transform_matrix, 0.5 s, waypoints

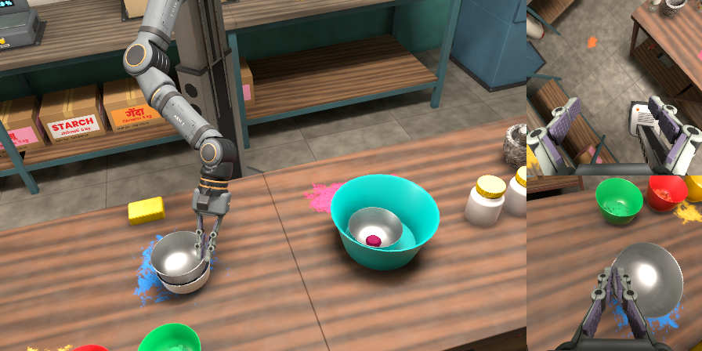R 407 -705 103, 12 -61 -78, -93 -35 12, 6. L 388 328 511, 39 14 -91, 11 -99 -11, 106. Camera 911 -1160 913, -43 61 -67, 85 52 -8
right matrix: 0.345 -0.930 0.125 0.407 -0.715 -0.347 -0.607 -0.705 0.608 0.120 -0.785 0.103; gripper: 0.006
left matrix: 0.913 0.111 0.393 0.388 0.058 -0.988 0.144 0.328 0.405 -0.109 -0.908 0.511; gripper: 0.106

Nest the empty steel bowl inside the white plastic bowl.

right matrix: 0.278 -0.958 0.065 0.412 -0.744 -0.258 -0.616 -0.709 0.607 0.123 -0.785 0.090; gripper: 0.000
left matrix: 0.912 0.111 0.394 0.389 0.059 -0.988 0.144 0.328 0.405 -0.108 -0.908 0.511
